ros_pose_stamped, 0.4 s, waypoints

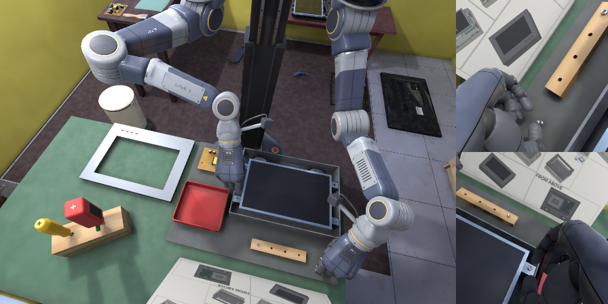R 486 -60 951, 3 27 -96, 99 -12 0, 7, tips 17 31 106, 18 63 108, 7 43 74, -10 40 66, -21 39 59. L 664 183 868, -5 0 -100, -81 58 4, 8, tips 18 -31 107, 18 -63 108, 6 -44 74, -10 -40 66, -22 -39 60. Base. Camera 760 -86 1576, -52 -3 -86, -8 100 1
right_pose: {position: {x: 0.4858, y: -0.0603, z: 0.9510}, orientation: {x: -0.741, y: -0.658, z: -0.102, w: 0.093}}
right_gripper: {position: 0.0074}
right_thumb: {thumb_x: 0.0170, thumb_y: 0.0306, thumb_z: 0.1062}
right_index: {index_x: 0.0178, index_y: 0.0628, index_z: 0.1080}
right_middle: {middle_x: 0.0067, middle_y: 0.0433, middle_z: 0.0738}
right_ring: {ring_x: -0.0098, ring_y: 0.0401, ring_z: 0.0660}
right_little: {little_x: -0.0210, little_y: 0.0388, little_z: 0.0593}
left_pose: {position: {x: 0.6645, y: 0.1832, z: 0.8676}, orientation: {x: 0.458, y: -0.888, z: -0.011, w: 0.021}}
left_gripper: {position: 0.0079}
left_thumb: {thumb_x: 0.0178, thumb_y: -0.0306, thumb_z: 0.1066}
left_index: {index_x: 0.0176, index_y: -0.0634, index_z: 0.1081}
left_middle: {middle_x: 0.0060, middle_y: -0.0435, middle_z: 0.0740}
left_ring: {ring_x: -0.0096, ring_y: -0.0403, ring_z: 0.0661}
left_little: {little_x: -0.0217, little_y: -0.0392, little_z: 0.0598}
base: {forward: 0.0000, left: 0.0000, turn_left: 0.000}

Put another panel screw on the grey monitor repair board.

right_pose: {position: {x: 0.4545, y: -0.0715, z: 0.9543}, orientation: {x: -0.752, y: -0.653, z: -0.067, w: 0.061}}
right_gripper: {position: 0.0078}
right_thumb: {thumb_x: 0.0170, thumb_y: 0.0305, thumb_z: 0.1062}
right_index: {index_x: 0.0180, index_y: 0.0620, index_z: 0.1078}
right_middle: {middle_x: 0.0066, middle_y: 0.0435, middle_z: 0.0731}
right_ring: {ring_x: -0.0098, ring_y: 0.0401, ring_z: 0.0661}
right_little: {little_x: -0.0206, little_y: 0.0385, little_z: 0.0588}
left_pose: {position: {x: 0.6648, y: 0.1837, z: 0.8675}, orientation: {x: 0.356, y: -0.935, z: -0.001, w: 0.002}}
left_thumb: {thumb_x: 0.0178, thumb_y: -0.0307, thumb_z: 0.1069}
left_index: {index_x: 0.0175, index_y: -0.0633, index_z: 0.1081}
left_middle: {middle_x: 0.0058, middle_y: -0.0439, middle_z: 0.0738}
left_ring: {ring_x: -0.0104, ring_y: -0.0396, ring_z: 0.0662}
left_little: {little_x: -0.0215, little_y: -0.0390, little_z: 0.0591}
base: {forward: 0.0001, left: -0.0002, turn_left: 0.000}
